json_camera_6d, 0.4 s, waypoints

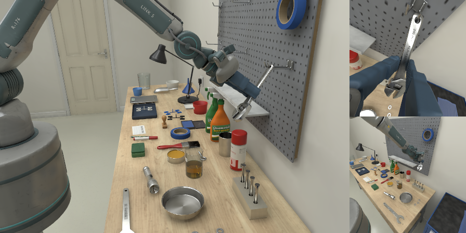R 239 -73 776, 83 52 22, 19 12 -98, 20. Camera 644, -3 -93 -37
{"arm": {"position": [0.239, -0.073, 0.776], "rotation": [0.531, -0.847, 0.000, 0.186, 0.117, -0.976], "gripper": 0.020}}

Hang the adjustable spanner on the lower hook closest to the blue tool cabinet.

{"arm": {"position": [0.258, -0.063, 0.798], "rotation": [0.352, -0.913, -0.207, 0.019, 0.228, -0.973], "gripper": 0.000}}
